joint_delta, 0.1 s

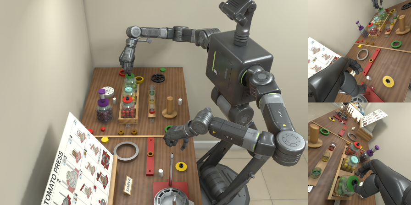R joints 2 69 10 97 97 -76 -49, 390 -444 171, 3 -1 -100, 63 78 1, 26, tips 15 26 124, 23 67 126, 6 67 125, -10 41 63, -22 40 57. L joints 74 73 -77 123 86 -54 -1, 388 223 199, 0 0 -100, -64 77 0, 37, tips 15 -20 124, 24 -72 125, 6 -73 125, -10 -40 66, -21 -39 59. Torso joints 386. Base. Camera 811 1061 1191, -28 -73 -63, -94 35 0

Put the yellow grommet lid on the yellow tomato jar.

R476510532556504494555500t500500500i500500500m500500500r500500502l500500502 L448499474515462551471493t501490498i499504499m500505498r500500500l501500500 B500500500
